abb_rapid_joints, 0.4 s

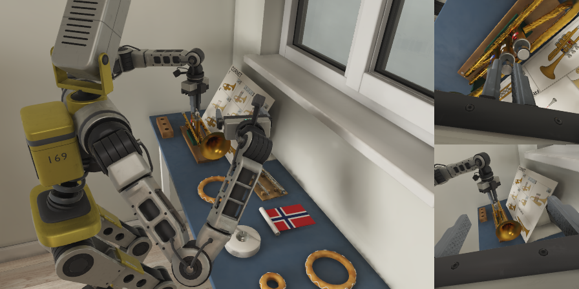R joints 18 47 18 123 -66 67 -30, 397 -206 348, 42 91 -7, 91 -42 2, 110. L joints 92 46 -85 91 -89 96 154, 486 236 160, 0 0 -100, 95 32 0, 15. Torso joints 336. Base. Camera -103 -907 763, 45 73 -52, 86 -51 2
T_ROB_R: MoveAbsJ [17.7,46.7,18.0,123.2,-66.2,67.2,-29.8], vmax, fine, tool0;
T_ROB_R: g_MoveTo 110.0;
T_ROB_L: MoveAbsJ [91.7,46.3,-85.1,91.0,-88.5,96.1,153.6], vmax, fine, tool0;
T_ROB_L: g_MoveTo 15.2;
Set_torso [336.2];
Set_base [0.0,0.0,0.0];

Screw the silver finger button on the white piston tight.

T_ROB_L: MoveAbsJ [90.9,46.1,-84.1,90.9,-89.1,96.9,107.5], vmax, fine, tool0;
T_ROB_L: g_MoveTo 0.0;
Set_base [-0.1,0.0,0.0];
